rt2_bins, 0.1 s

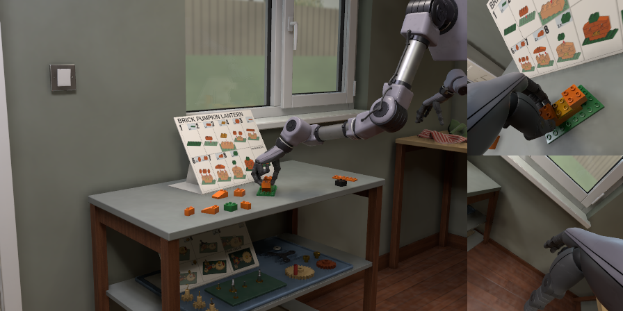R 365 -427 197, 0 0 -100, 100 0 0, 96, tips 15 -12 123, 26 105 124, 5 106 125, -16 106 122, -40 102 103. L 444 521 44, 1 1 -100, -78 -63 -1, 25, tips 15 -26 124, 22 -67 125, 5 -66 125, -12 -43 55, -28 -40 51. Base. Camera -871 1781 477, 75 -63 -18, -64 -77 0

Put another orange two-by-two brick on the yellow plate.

0 128 128 128 128 128 128 0 128 128 128 128 128 128 128 128 128 128 128 128 128 128 128 128 128 130 128 128 128 224 126 142 133 128 121 130 128 122 131 128 128 128 128 128 128 128 128 128
